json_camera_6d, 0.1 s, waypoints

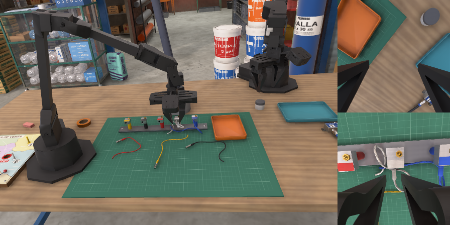R 24 29 859, 9 84 53, 99 -4 -12, 20. L 318 -85 822, 5 87 49, 86 -29 43, 66. Camera 484, -9 -88 -47
{"right": {"position": [0.024, 0.029, 0.859], "rotation": [0.078, -0.540, 0.838, 0.993, -0.038, -0.116], "gripper": 0.020}, "left": {"position": [0.318, -0.085, 0.822], "rotation": [-0.513, -0.398, 0.760, 0.857, -0.292, 0.426], "gripper": 0.066}}

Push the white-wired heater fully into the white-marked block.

{"right": {"position": [0.023, 0.032, 0.861], "rotation": [0.083, -0.537, 0.840, 0.993, -0.024, -0.114], "gripper": 0.020}, "left": {"position": [0.317, -0.083, 0.822], "rotation": [-0.507, -0.404, 0.761, 0.860, -0.299, 0.414], "gripper": 0.066}}
